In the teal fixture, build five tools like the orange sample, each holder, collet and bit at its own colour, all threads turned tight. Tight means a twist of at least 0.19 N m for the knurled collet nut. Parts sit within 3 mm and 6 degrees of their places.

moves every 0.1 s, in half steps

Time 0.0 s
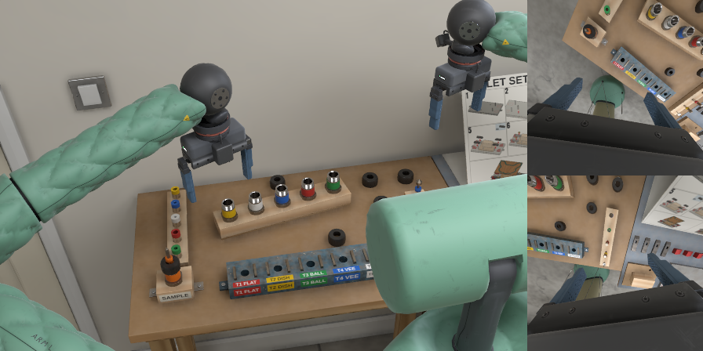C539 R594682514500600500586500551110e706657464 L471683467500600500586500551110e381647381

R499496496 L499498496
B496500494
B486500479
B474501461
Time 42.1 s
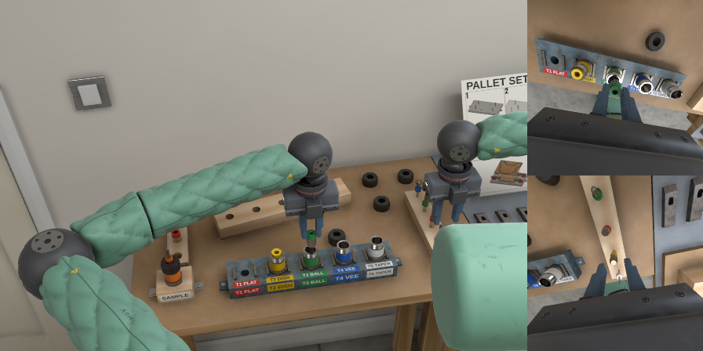C539 R590736491500600500599500512032e706647451 L514730478500600499599500512021e409672409

R495496497 L493498495
R495498497
hold
hold
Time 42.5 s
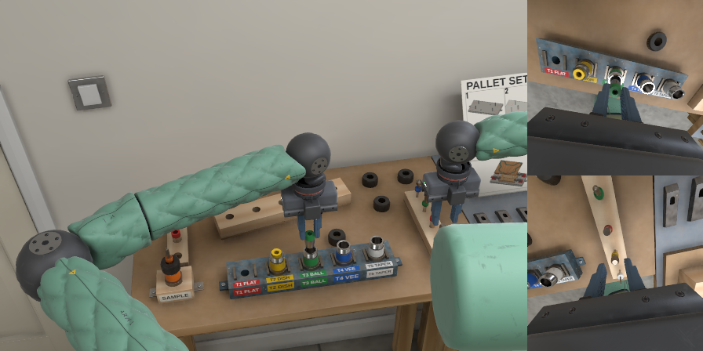C539 R590736491500600500599500512032e705647452 L514730478500600499599500512021e408672409

R500496498
hold
R498502498 L499502496
R498512498 L499508494
R498524498 L499520494
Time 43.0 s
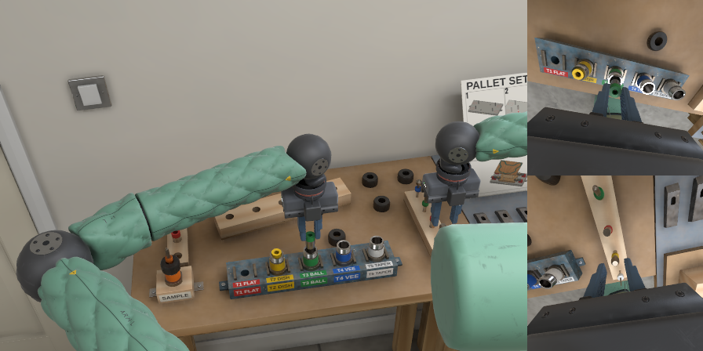C539 R590738491500600500599500512032e705647452 L514731478500600499599500512021e408673409

R500534498 L499528496502500500500
R499540496 L500532498
R499538496 L500530498
R499528496e490530514 L500522498
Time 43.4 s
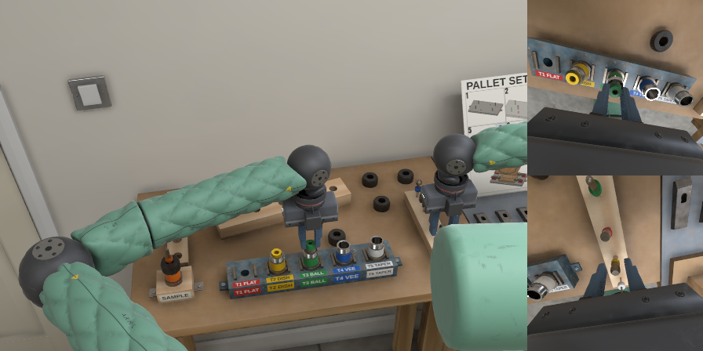C539 R590746491500600500599500512032e704650454 L514738478500600500599500512021e408676409

R499518496e494532511 L500514498
R500508498e495522509
Re489510510
hold
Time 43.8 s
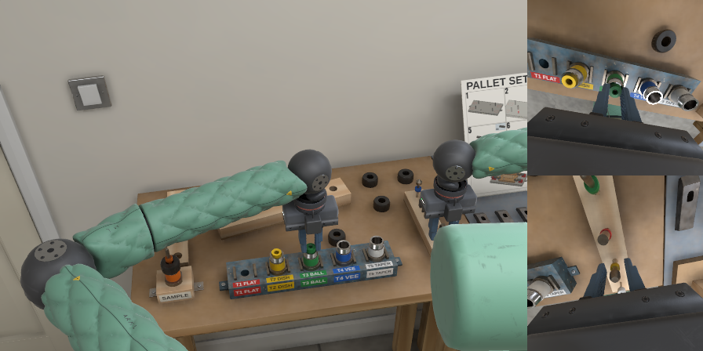C539 R590749491500600500599500512032e704654454 L514740478500600500599500512021e408677409

R499496496500500500467 L497498496
hold
hold
hold
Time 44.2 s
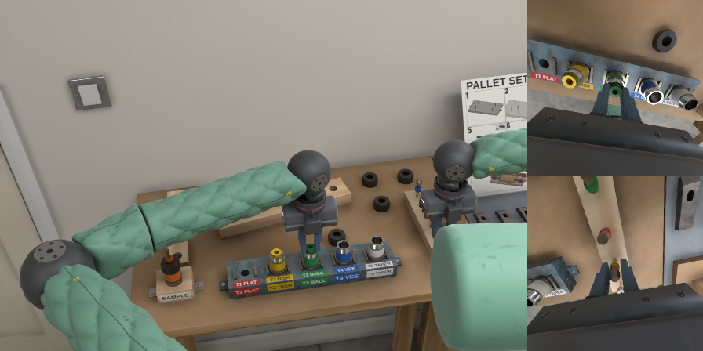C539 R590749491500600500599500512015e705655454 L514740478500600500599500512021e408678409

hold
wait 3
R498484498 L500496498500500498518
R498466498
R495446497
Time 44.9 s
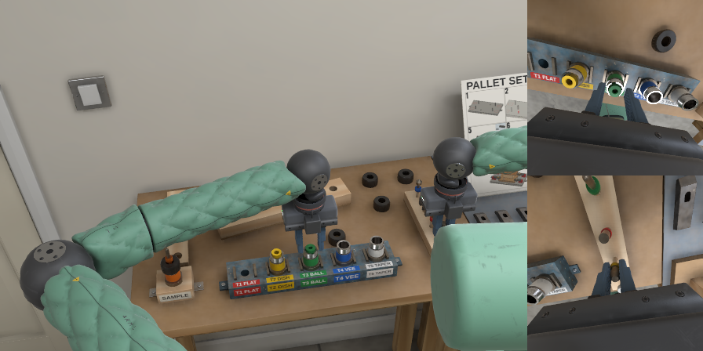C539 R590746491500600500599500512015e705654454 L514740478501600500599500512039e408678409

R491432495 L499496496
R468430491e472468515
R443434489
R416446486502500498500 L498486498
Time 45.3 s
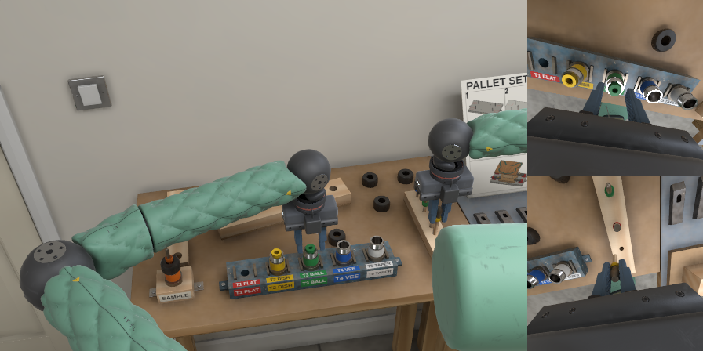C539 R584733490500600500599500512015e701648455 L514739478500600500599500512039e408678408

R404460482 L496472499
R393470479e402466557 L488458504
R393476479e395470554 L478456512
R391480480e391478553 L452464530
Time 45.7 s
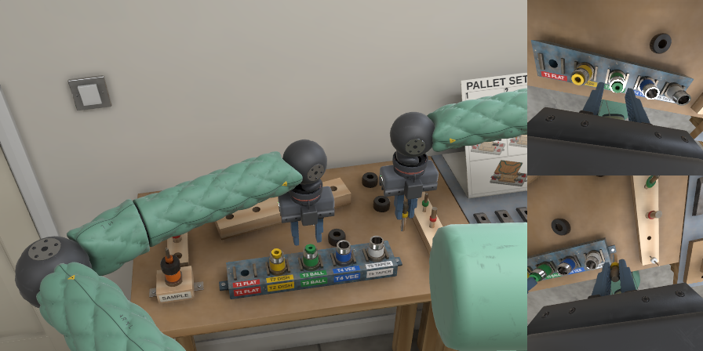C539 R563727487501600500599499512015e684640465 L512733479501600500599500512039e407674408

R389484478e391486551 L429478546
R389486478e386486545 L412494555
R387486480e385490541 L408504558
R391486480e388492535 L408512558
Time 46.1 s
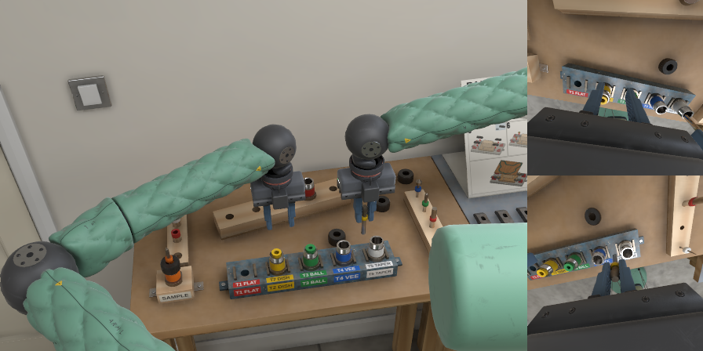C539 R541724483501600500599499512015e662636474 L496731490501600499599499512039e403674404

R391486480e384494532 L409510560
R391488480e385498527 L409510560
R393490479e386504523 L411510560
R393494479e386508519 L411510560
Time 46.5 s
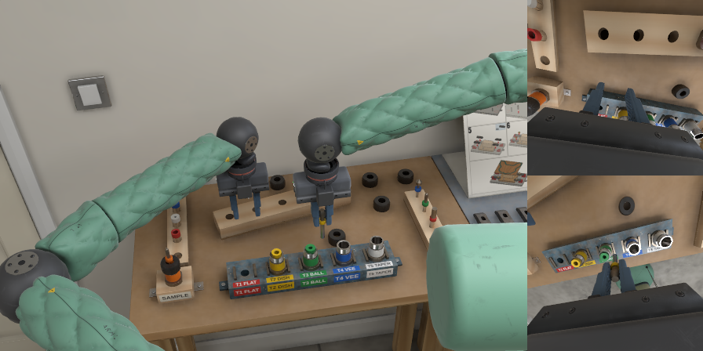C539 R518722480501600500599499512015e639633479 L476734503501600499599499512039e401675401

R395496481e387510515 L413510559
R408502483e398512511 L413512559
R427508486 L413512559
R451512488 L411514561
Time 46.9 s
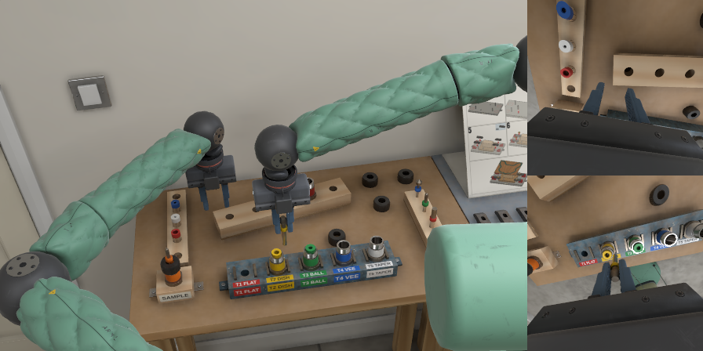C539 R498723476501600500599499512015e620633480 L457738516501600499599499512039e402676402

R477514494 L415514559
R493508497 L415518559
L416520559
L427524551
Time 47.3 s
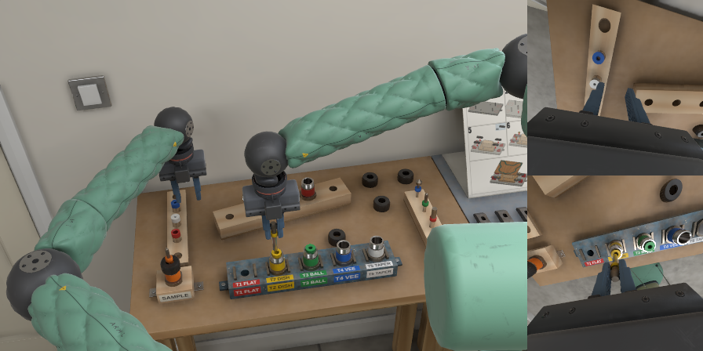C539 R495726476500600500599500512015e616635481 L439742528501600499599499512039e405679406

L442524540
L462522525
L482518513
L495508505
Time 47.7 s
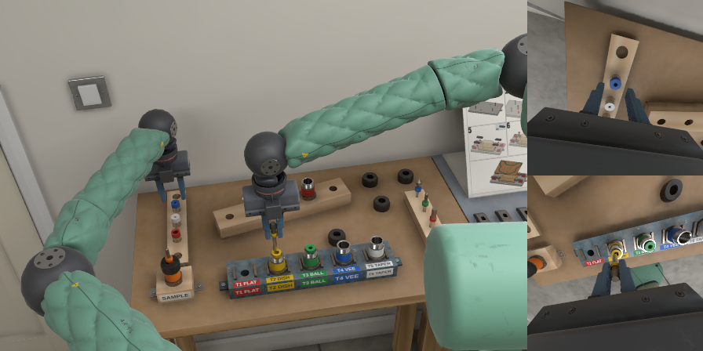C539 R494726476501600500599499512015e616635481 L430747534501600500599499512039e408681409

hold
hold
hold
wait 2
R504496499 L504498499
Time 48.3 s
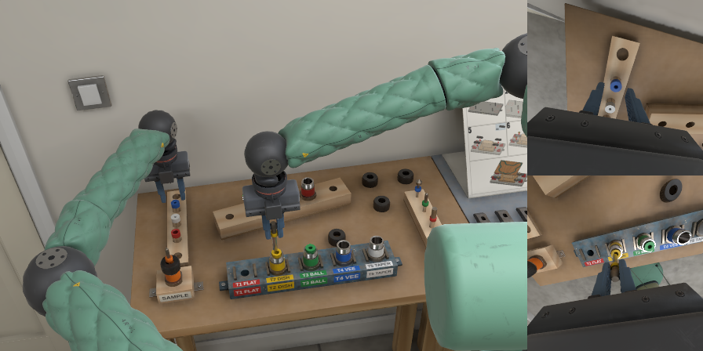C539 R495726476500600500599499512015e616635481 L429748535501600500599499512039e409681409

R506496499 L506496499
L506496499
hold
hold
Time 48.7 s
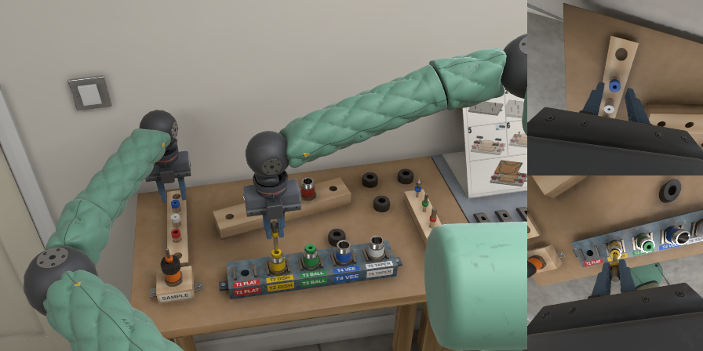C539 R495725476500600500599499512015e616635481 L430748535501600500599499512039e409682409

hold
R504502499 L502504498
R504506499 L502512498
R504514499 L504518497
R502522500 L504518499500500502462
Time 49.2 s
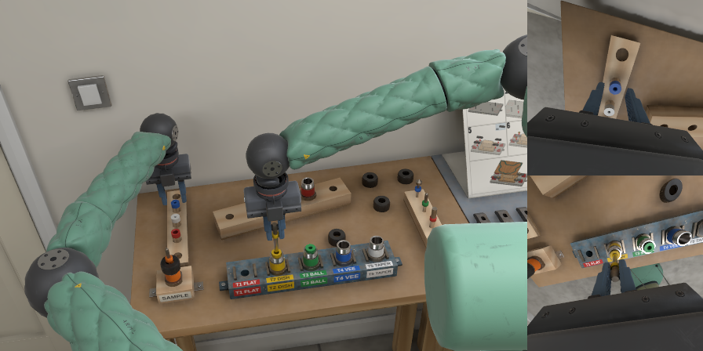C539 R495727476500600501599499512015e616636481 L430750535501600500599499512039e409683409

R502528500 L502510500
R502530500
R502528498
R502524498
